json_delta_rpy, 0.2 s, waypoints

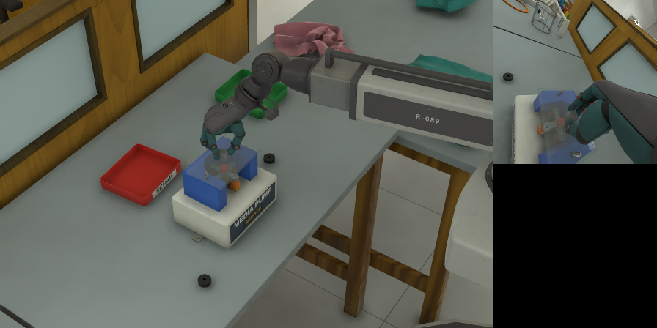R 663 165 187, 0 0 -100, 71 70 0, 15, tips 15 33 121, 23 64 123, 6 63 122, -8 30 75, -17 31 67. Base. Camera -139 1199 1337, 43 -60 -67, -82 -57 -2

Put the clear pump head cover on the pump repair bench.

{"arm": {"position": {"x": 0.6, "y": 1.5, "z": 24.6}, "grip": 0.00, "thumb": {"thumb_x": 0.8, "thumb_y": 8.0, "thumb_z": -2.7}, "index": {"index_x": -1.0, "index_y": -6.6, "index_z": -1.1}, "middle": {"middle_x": -0.1, "middle_y": -3.4, "middle_z": -1.1}, "ring": {"ring_x": 0.0, "ring_y": -0.8, "ring_z": -3.2}, "little": {"little_x": 1.0, "little_y": -1.1, "little_z": -4.1}}, "base": {"forward": 0.0, "left": 0.1, "turn_left": 0.0}}
